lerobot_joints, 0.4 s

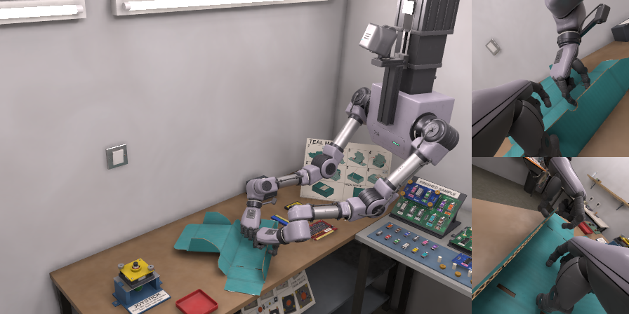R joints 35 -10 54 22 -67 -57, 620 -87 17, 0 1 -100, 56 83 1, 32, tips 15 14 124, 23 79 126, 5 44 74, -11 40 66, -27 38 59. L joints 32 -10 61 39 -63 -57, 637 31 59, 12 -30 -95, -58 75 -31, 31, tips 13 -14 108, 24 -76 109, 5 -44 74, -11 -40 66, -27 -37 59. Torso joints 590. Base. Camera 1307 1398 1119, -34 -85 -40, -93 36 2
{"right_j1.pos": 35.2, "right_j2.pos": -9.9, "right_j3.pos": 54.2, "right_j4.pos": 22.5, "right_j5.pos": -67.3, "right_j6.pos": -56.7, "right_grip.pos": 34, "right_thumb_x.pos": 14.7, "right_thumb_y.pos": 14.1, "right_thumb_z.pos": 124.2, "right_index_x.pos": 23.4, "right_index_y.pos": 79.1, "right_index_z.pos": 125.8, "right_middle_x.pos": 5.0, "right_middle_y.pos": 43.5, "right_middle_z.pos": 73.8, "right_ring_x.pos": -11.3, "right_ring_y.pos": 40.1, "right_ring_z.pos": 65.8, "right_little_x.pos": -27.1, "right_little_y.pos": 38.0, "right_little_z.pos": 59.0, "left_j1.pos": 32.3, "left_j2.pos": -9.8, "left_j3.pos": 61.4, "left_j4.pos": 39.0, "left_j5.pos": -62.6, "left_j6.pos": -57.1, "left_grip.pos": 32, "left_thumb_x.pos": 13.0, "left_thumb_y.pos": -14.1, "left_thumb_z.pos": 108.5, "left_index_x.pos": 23.6, "left_index_y.pos": -76.4, "left_index_z.pos": 109.5, "left_middle_x.pos": 5.0, "left_middle_y.pos": -43.7, "left_middle_z.pos": 74.1, "left_ring_x.pos": -11.3, "left_ring_y.pos": -40.1, "left_ring_z.pos": 66.0, "left_little_x.pos": -27.0, "left_little_y.pos": -37.4, "left_little_z.pos": 59.5, "t1.pos": 590.3, "forward.pos": 0.0, "left.pos": 0.0, "turn_left.pos": 0.0}

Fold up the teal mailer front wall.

{"right_j1.pos": 34.8, "right_j2.pos": -10.1, "right_j3.pos": 52.2, "right_j4.pos": 21.6, "right_j5.pos": -65.7, "right_j6.pos": -57.4, "right_grip.pos": 44, "right_thumb_x.pos": 11.6, "right_thumb_y.pos": 11.1, "right_thumb_z.pos": 124.2, "right_index_x.pos": 24.3, "right_index_y.pos": 92.9, "right_index_z.pos": 125.3, "right_middle_x.pos": 5.0, "right_middle_y.pos": 43.6, "right_middle_z.pos": 73.9, "right_ring_x.pos": -11.4, "right_ring_y.pos": 40.1, "right_ring_z.pos": 65.9, "right_little_x.pos": -26.7, "right_little_y.pos": 38.2, "right_little_z.pos": 58.2, "left_j1.pos": 29.6, "left_j2.pos": -11.1, "left_j3.pos": 71.5, "left_j4.pos": 31.0, "left_j5.pos": -71.9, "left_j6.pos": -50.4, "left_grip.pos": 32, "left_thumb_x.pos": 14.7, "left_thumb_y.pos": -15.2, "left_thumb_z.pos": 108.5, "left_index_x.pos": 23.4, "left_index_y.pos": -76.6, "left_index_z.pos": 109.5, "left_middle_x.pos": 5.0, "left_middle_y.pos": -43.6, "left_middle_z.pos": 74.7, "left_ring_x.pos": -11.3, "left_ring_y.pos": -40.0, "left_ring_z.pos": 66.5, "left_little_x.pos": -27.0, "left_little_y.pos": -37.3, "left_little_z.pos": 60.3, "t1.pos": 589.3, "forward.pos": 0.1, "left.pos": 0.1, "turn_left.pos": 0.0}
